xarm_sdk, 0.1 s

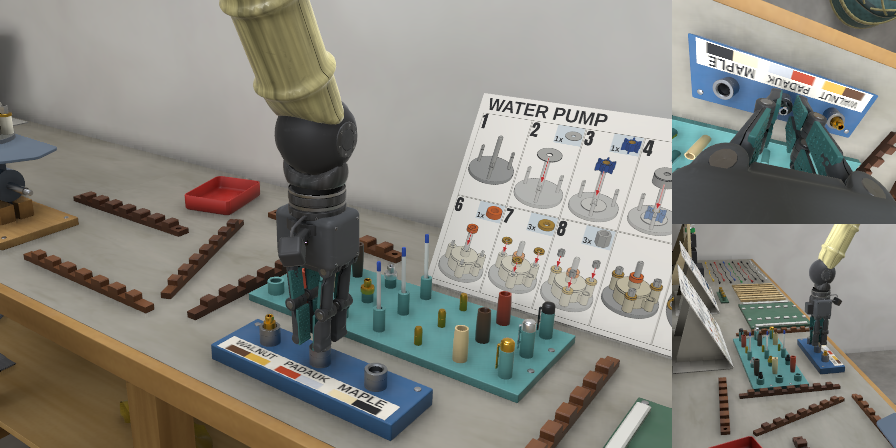R 703 -254 70, 1 0 -100, -17 98 0, 18. Base. Camera 185 -852 509, 63 69 -37, 74 -67 0
arm.set_servo_cartesian([703.4, -253.6, 70.4, -179.9, 0.5, -170.0])
arm.set_gripper_position(133)
base.move(0.0, 0.0, 0.0)

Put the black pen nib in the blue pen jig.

arm.set_servo_cartesian([708.5, -247.6, 83.1, -180.0, 0.4, -170.0])
arm.set_gripper_position(240)
